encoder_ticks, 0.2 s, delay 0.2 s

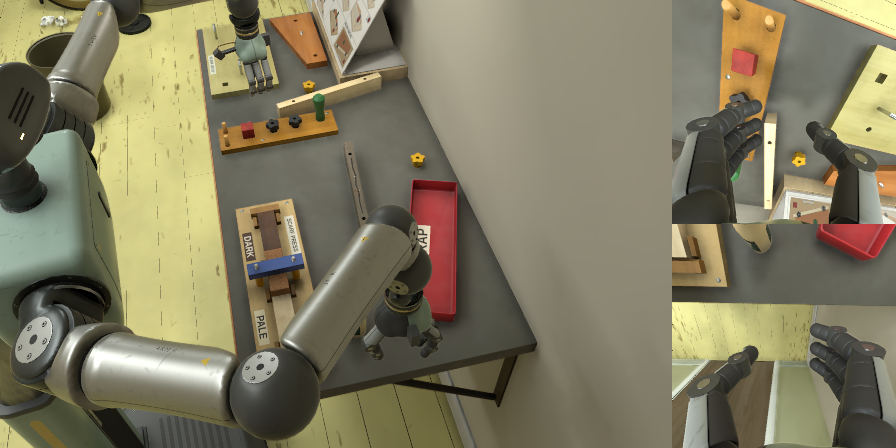R joints 115 41 -112 93 -84 19 140, 557 -270 163, 0 1 -100, 100 -1 0, 60, tips 0 -39 145, 23 38 147, 0 38 147, -23 38 147. L joints 123 63 -136 65 -82 19 4, 504 615 128, 0 1 -100, -10 100 1, 50, tips 0 35 145, 23 -33 146, 0 -33 147, -23 -33 146. Torso joints 726. Base. Camera 325 -765 1132, 17 63 -76, 95 -31 -5
3353,2519,776,3109,1097,2259,3640,60,0,-39,145,23,38,147,0,38,147,-23,38,147,3450,2763,501,2793,1116,2266,2089,50,0,35,145,23,-33,146,0,-33,147,-23,-33,146,726,0,0,2048

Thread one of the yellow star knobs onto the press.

3353,2518,776,3109,1097,2259,3641,60,0,-40,145,23,38,147,0,38,147,-23,38,147,3450,2763,500,2792,1115,2267,2088,50,0,35,145,23,-33,146,0,-33,147,-23,-33,146,726,75,31,2048
